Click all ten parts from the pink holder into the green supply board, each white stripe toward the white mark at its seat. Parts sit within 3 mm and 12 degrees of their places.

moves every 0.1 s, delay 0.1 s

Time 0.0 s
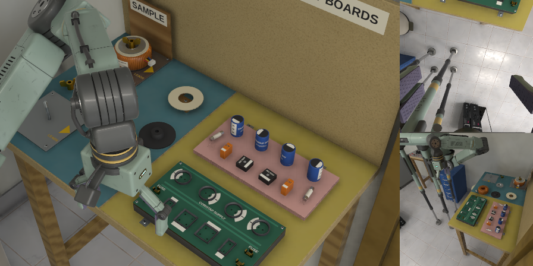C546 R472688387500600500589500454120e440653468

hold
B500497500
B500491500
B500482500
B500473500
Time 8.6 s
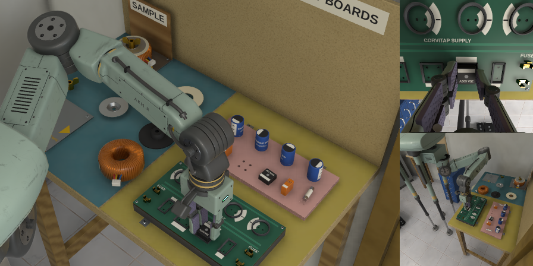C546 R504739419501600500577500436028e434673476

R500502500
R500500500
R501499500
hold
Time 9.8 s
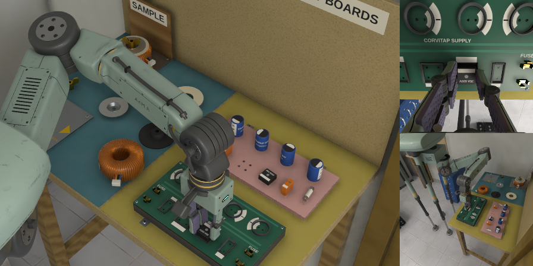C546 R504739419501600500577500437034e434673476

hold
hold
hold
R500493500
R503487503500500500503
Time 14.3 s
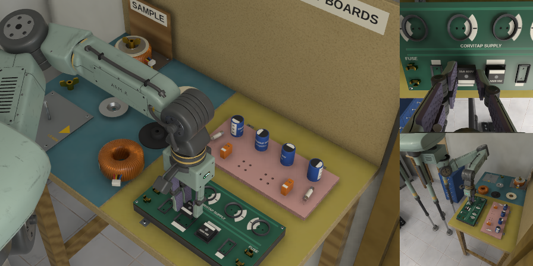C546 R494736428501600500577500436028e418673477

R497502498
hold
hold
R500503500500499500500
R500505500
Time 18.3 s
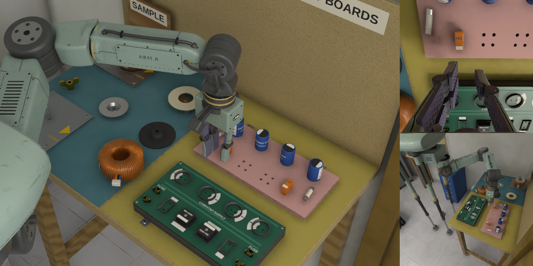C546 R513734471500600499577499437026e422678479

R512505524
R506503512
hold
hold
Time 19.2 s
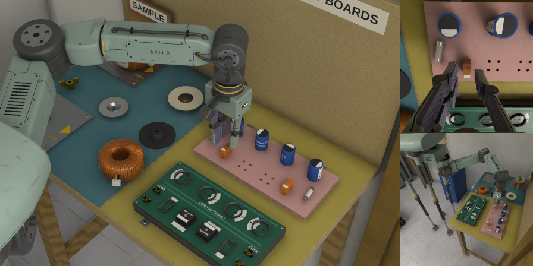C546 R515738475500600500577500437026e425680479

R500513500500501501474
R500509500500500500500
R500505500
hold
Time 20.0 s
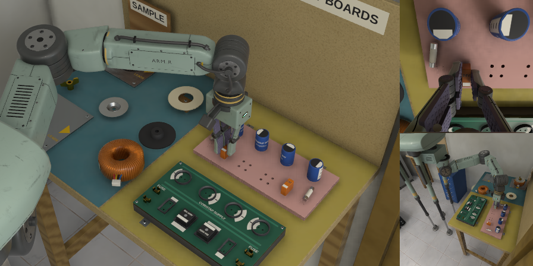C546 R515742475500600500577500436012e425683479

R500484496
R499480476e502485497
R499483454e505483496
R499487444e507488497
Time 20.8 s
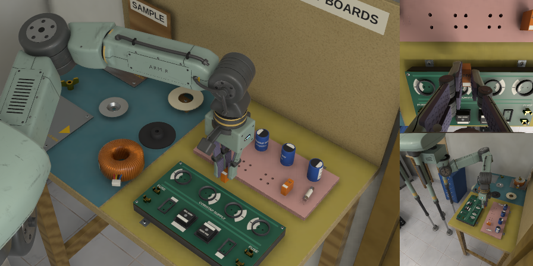C546 R515732442500600501577501436012e431673477

R499500442
R499502443
R499504448
R499506460
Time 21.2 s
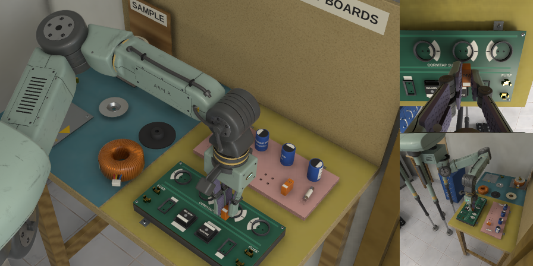C546 R514733421500600501577501436012e443671473

R499507474e516498494
R499505488
hold
hold
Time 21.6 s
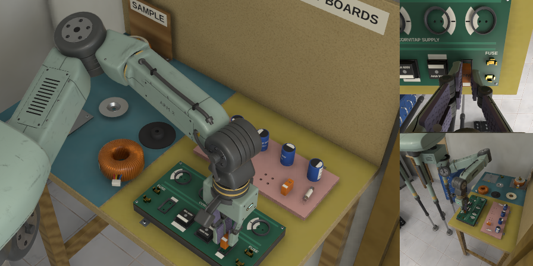C546 R514735411500600500577500436012e447670472

hold
R500503500
R500505500
R500506500
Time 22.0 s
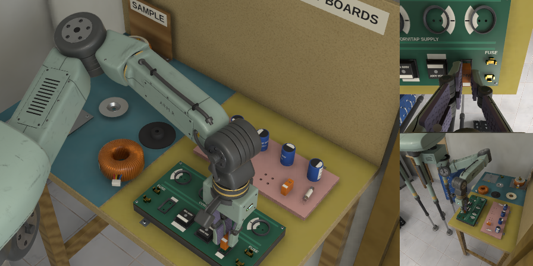C546 R514736411500600500577500436012e447671472

R500506500
R500508500
R500510500
R500513501
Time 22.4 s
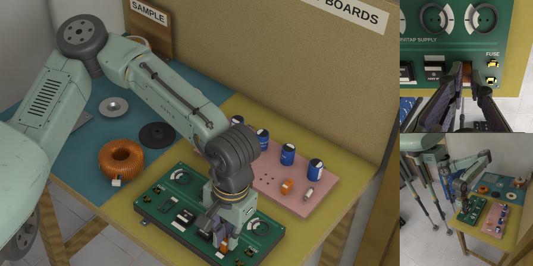C546 R514738411500600500577500436012e448672472

R500516501
R500518501
R500517501
R500509501
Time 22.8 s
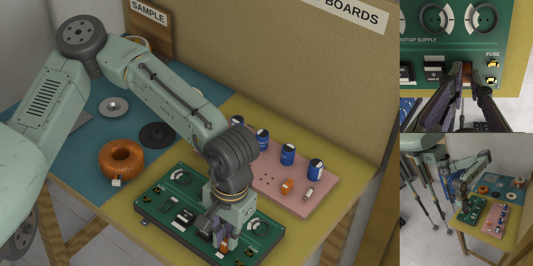C546 R514738411500600500577500436012e448672472

R500502501
R500500500
R500499500
hold
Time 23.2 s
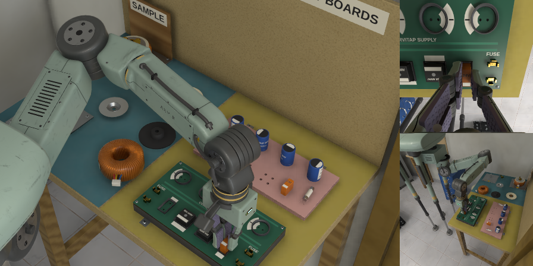C546 R514738411500600500577500436012e448673472

hold
R500499500500500500511
hold
hold
hold
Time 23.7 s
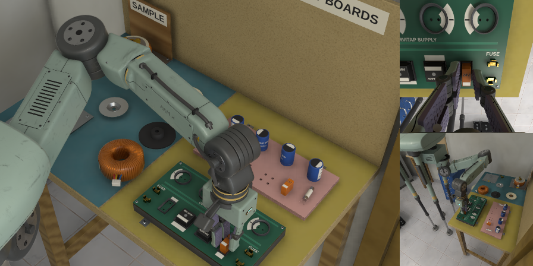C546 R514738411500600500577500436023e448672472

hold
hold
R500491500e499493498
R503483503500500500503e498489497
R515483518
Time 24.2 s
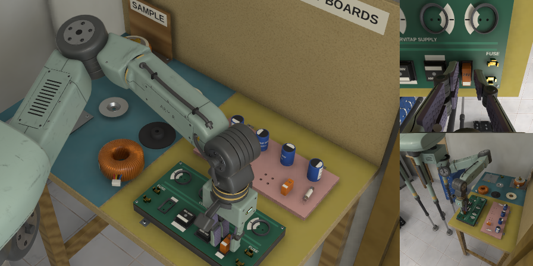C546 R514734411500600500577500436024e447670472

R529490534
R537495543
R537498542e509505498
R536500541e511504497
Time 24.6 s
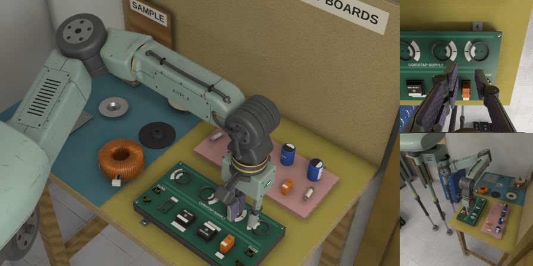C546 R526731425500600499577500436026e449672472

R537502542e515506496
R536506542e517508495
R533508538e516509495
R525510529
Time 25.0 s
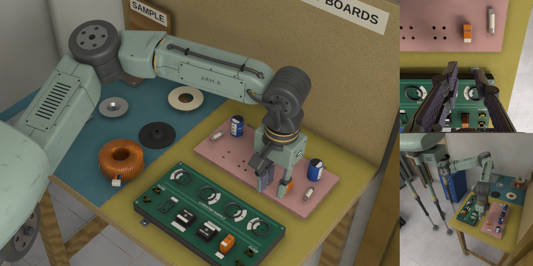C546 R541732443499600499577500436026e456676470

R516510518
R508508508
hold
hold
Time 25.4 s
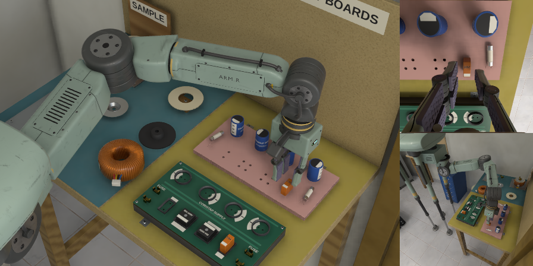C546 R547736450500600500577500436026e459678469

hold
R500500500
R500501500
R500505500
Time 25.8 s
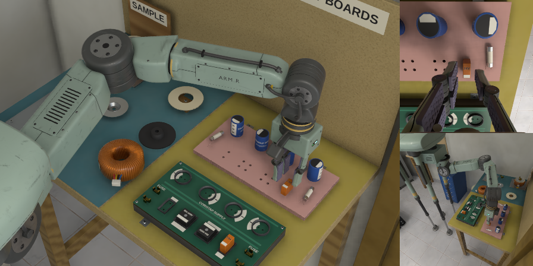C546 R547736450500600500577500436026e459678469

R501511500
R501514500
R500513499500500500474
R500509499
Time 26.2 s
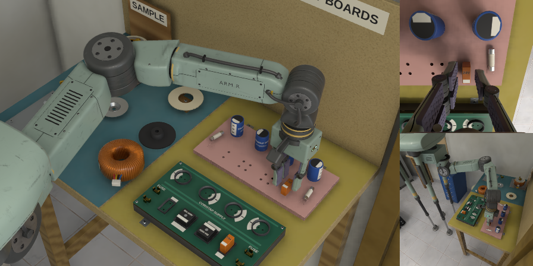C546 R547741449500600500577500436025e459681470

R500505500
hold
hold
R500493500
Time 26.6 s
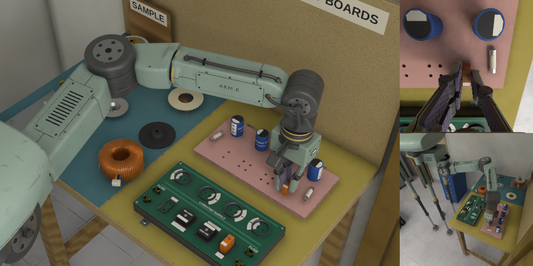C546 R547742449500600500577500436013e459681470

R498484500500503500500e498490499
R486481497500520500500e489488503
R473483495500538500500e477493509
R467488494500545500500e473497511
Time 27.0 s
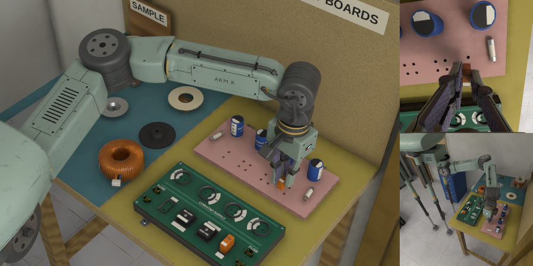C546 R541735448500600500556500417012e454678471

R467491493500546501500e475500510
R468494493500546501500e477504509
R469495493499546501500e476506509
R469496493499545501500e476506508
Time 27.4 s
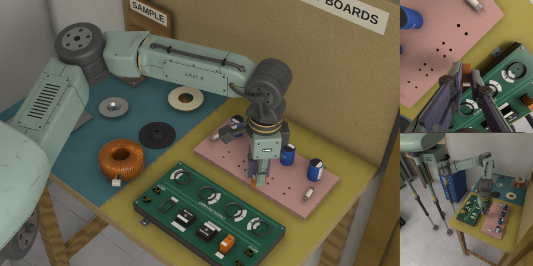C546 R526732445500600500483500401012e443679476

R468497493500546501500e477507507
R469498493500544501500e477510507
R468499493500545501500e477510506
R468500493500546501500e477509505
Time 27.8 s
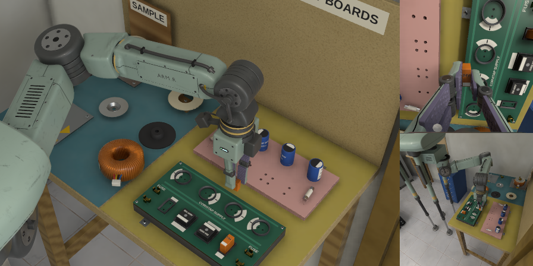C546 R512731442500600501427501432012e432682478

R468500493500547500500e477511504
R469500494499546500500e474505503
R469501494499545501500e472495501
R468502494500545501500e472500501
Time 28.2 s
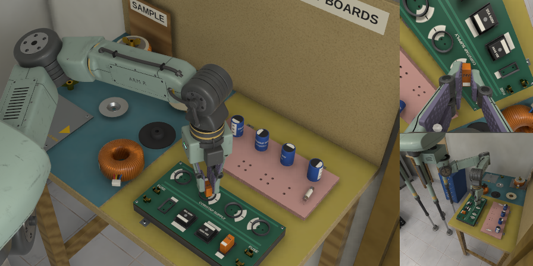C546 R501731439500600500401500485012e421684480

R469502493500544501500e475507501
R469504493500545500500e472499498
R472506494500542501500e475498498
R478507495500532501500e480507500
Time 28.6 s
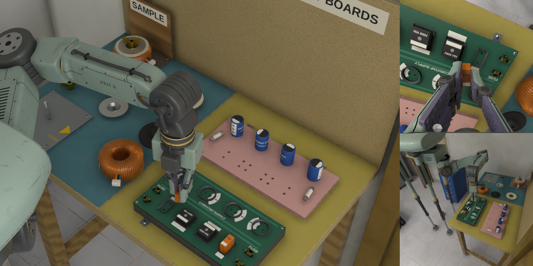C546 R488733437500600501412500547012e409685479

R485508497499521501500
R493505498499511500500
hold
R500500500
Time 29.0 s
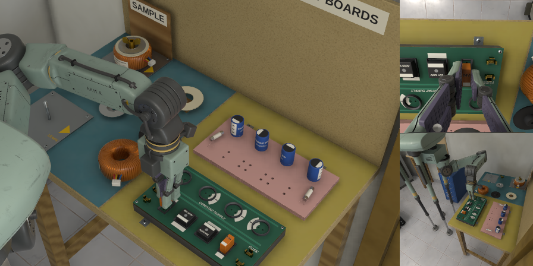C546 R484735436500600500423500563012e406688479

hold
hold
R500503500501501500500
R500505500
R500506500
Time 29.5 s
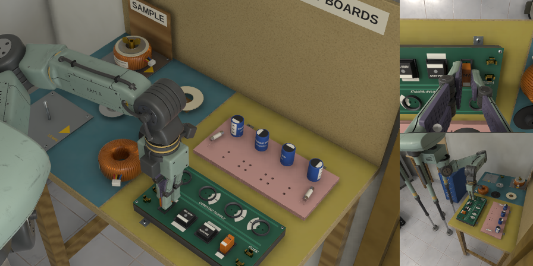C546 R484736436500600501423500564012e406689479

R500507500
R500508500
R500510500
R500513500
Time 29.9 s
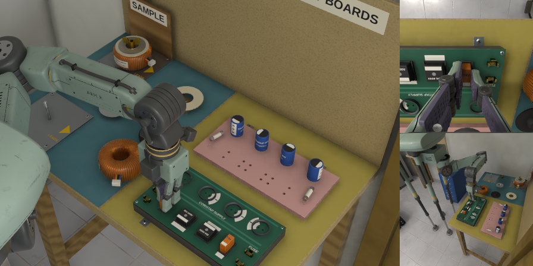C546 R484738436501600501423500564012e406690480

R500517501
R500517501
hold
R500510501
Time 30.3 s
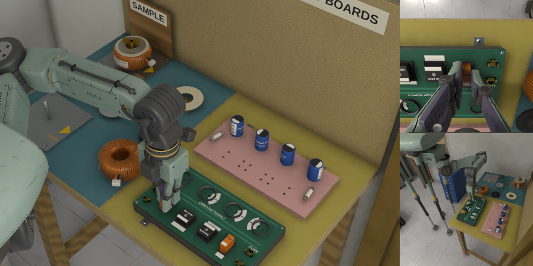C546 R484738436500600500423500564012e406690480

R500502501
R500500501e500495499
R500499501
hold
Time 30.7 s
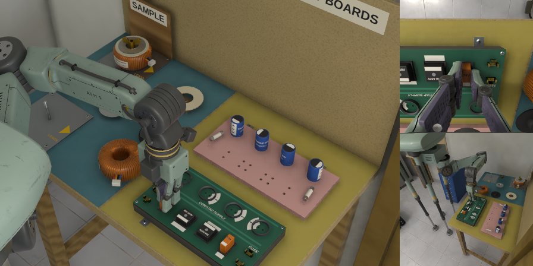C546 R484738436500600500423500564012e405689479

hold
R500500500
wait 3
R500500500500500500511
hold
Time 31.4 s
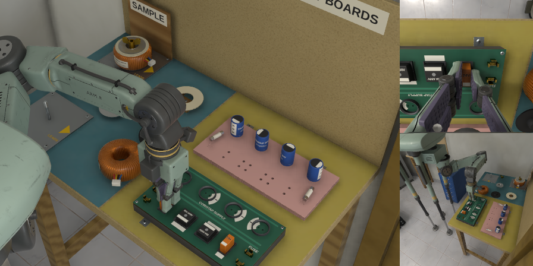C546 R484738436500600500423500564013e406689479

hold
hold
hold
hold
R500491500
